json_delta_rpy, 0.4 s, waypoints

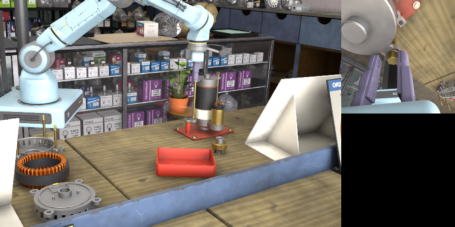R 668 -127 222, 0 0 -100, 9 -100 0, 24. Base. Camera 615 -1601 527, -2 96 -29, 100 3 3

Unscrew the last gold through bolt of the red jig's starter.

{"arm": {"grip": 0.01}, "base": {"forward": -0.1, "left": 0.0, "turn_left": 0.0}}
